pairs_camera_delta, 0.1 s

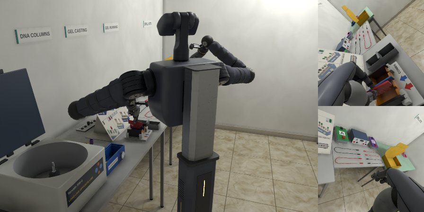R 232 -236 1759, 0 94 33, -46 -29 84, 96, tips 15 -12 123, 21 106 124, 4 106 125, -13 107 122, -28 104 102. L -146 95 1653, -7 91 41, -18 40 -90, 0, tips 15 -37 124, 17 -52 125, 6 -45 63, -10 -43 56, -22 -42 51. Base. Camera 750, 0 -94 -33

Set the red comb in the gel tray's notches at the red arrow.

R: position x=+0 y=+0 z=+0 rotation rx=+0.0 ry=+0.0 rz=+0.0 thumb thumb_x=+0 thumb_y=+0 thumb_z=+0 | L: position x=+2 y=+8 z=+4 rotation rx=+0.0 ry=+0.8 rz=+0.0 thumb thumb_x=+1 thumb_y=-10 thumb_z=-3 index index_x=+2 index_y=+10 index_z=-4 middle middle_x=+0 middle_y=+0 middle_z=+0 ring ring_x=+0 ring_y=+0 ring_z=+0 little little_x=+0 little_y=+0 little_z=+0 | base forward=+0 left=+0 turn_left=+0.0
